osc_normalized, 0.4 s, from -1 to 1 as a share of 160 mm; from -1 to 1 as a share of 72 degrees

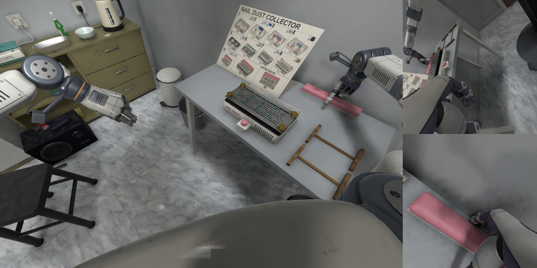R 473 -757 28, -10 22 -97, 42 -88 -24, 96, tips 15 -9 124, 24 102 125, 6 103 125, -10 40 66, -22 39 59. L 532 130 112, 26 -15 -95, 53 85 1, 31, tips 15 -24 124, 24 -70 126, 6 -70 125, -10 -40 66, -21 -39 59. Base. Head -17 54. Camera 120 -21 521, 56 -17 -81, -30 -96 0

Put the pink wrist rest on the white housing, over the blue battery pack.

[0.000, 0.000, 0.000, 0.000, 0.000, 0.000, -0.40, -0.004, 0.106, 0.001, 0.000, -0.054, 0.002, 0.000, -0.104, 0.000, 0.000, 0.000, 0.000, 0.000, 0.000, 0.000, 0.000, 0.000, 0.000, 0.000, 0.000, 0.000, 0.35, 0.000, 0.000, 0.000, 0.000, 0.000, 0.000, 0.000, 0.000, 0.000, 0.000, 0.000, 0.000, 0.000, 0.000, 0.000, 0.000, 0.000, 0.000, 0.000, 0.000]
